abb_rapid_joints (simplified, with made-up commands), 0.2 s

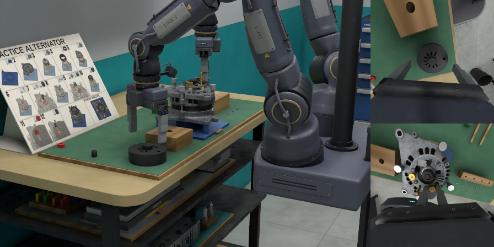R joints -38 26 -3 98 -16 68 22, 392 -18 168, 0 0 -100, 35 -94 0, 20. L joints 14 13 3 111 -25 54 -107, 389 317 86, 0 0 -100, -94 35 0, 110. Torso joints 499. Base. Camera -387 1596 547, 44 -85 -28, -89 -46 1
T_ROB_R: MoveAbsJ [-38.3,26.4,-3.1,97.9,-15.9,68.1,22.2], v10, fine, tool0;
T_ROB_R: g_MoveTo 19.9;
T_ROB_L: MoveAbsJ [14.1,13.1,2.8,111.3,-25.1,54.0,-107.4], v10, fine, tool0;
T_ROB_L: g_MoveTo 109.5;
Set_torso [498.6];
Set_base [0.0,0.0,0.0];

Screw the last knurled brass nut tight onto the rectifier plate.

T_ROB_R: MoveAbsJ [-33.7,26.5,2.8,97.8,-18.4,68.9,-3.9], v150, fine, tool0;
